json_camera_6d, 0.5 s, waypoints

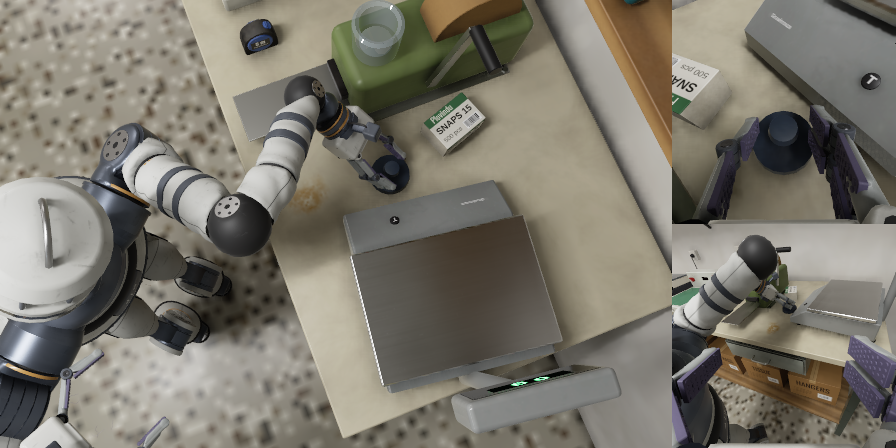R -283 227 806, 64 -60 48, 69 72 -2, 120. L 102 -108 1090, 67 45 59, -44 88 -17, 54. Camera 1958, 0 -20 -98
{"right": {"position": [-0.283, 0.227, 0.806], "rotation": [0.333, -0.341, -0.879, 0.692, 0.721, -0.018], "gripper": 0.120}, "left": {"position": [0.102, -0.108, 1.090], "rotation": [0.600, 0.144, -0.787, -0.440, 0.881, -0.175], "gripper": 0.054}}

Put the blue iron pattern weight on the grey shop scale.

{"right": {"position": [-0.284, 0.227, 0.806], "rotation": [0.332, -0.341, -0.879, 0.693, 0.721, -0.017], "gripper": 0.120}, "left": {"position": [0.103, -0.108, 1.091], "rotation": [0.599, 0.142, -0.788, -0.438, 0.882, -0.174], "gripper": 0.017}}
